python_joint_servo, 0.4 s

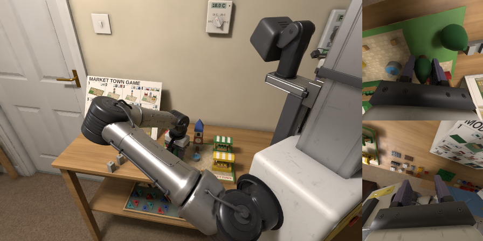R joints 30 119 14 130 141 -104 53, 214 -365 369, 0 0 -100, -19 -98 0, 51. L joints 115 30 -127 115 -78 61 13, 459 131 59, 0 0 -100, 88 47 0, 34. Torso joints 422. Base. Camera -107 451 676, 71 -42 -56, -50 -86 1
right.servo_j([0.527, 2.074, 0.247, 2.268, 2.459, -1.822, 0.933])
right.gripper.move(0.051)
left.servo_j([2.007, 0.522, -2.209, 2.003, -1.368, 1.064, 0.220])
left.gripper.move(0.034)
torso.move(0.422)
base.move(0.000, 0.000, 0.000)

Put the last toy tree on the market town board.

left.servo_j([1.987, 0.518, -2.217, 2.000, -1.391, 1.049, 0.230])
left.gripper.move(0.026)
